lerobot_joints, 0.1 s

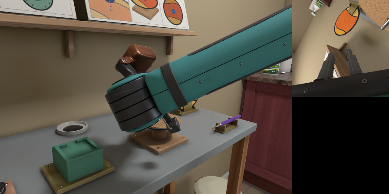R joints -55 -6 124 -83 101 70, 493 236 164, 67 -74 -2, 48 45 -75, 28. Camera 38 544 265, 86 -45 -25, -46 -89 2
{"j1.pos": -54.9, "j2.pos": -5.9, "j3.pos": 123.8, "j4.pos": -83.0, "j5.pos": 101.0, "j6.pos": 69.8, "grip.pos": 25}

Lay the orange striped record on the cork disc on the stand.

{"j1.pos": -51.3, "j2.pos": -4.1, "j3.pos": 120.0, "j4.pos": -80.5, "j5.pos": 102.8, "j6.pos": 77.1, "grip.pos": 25}
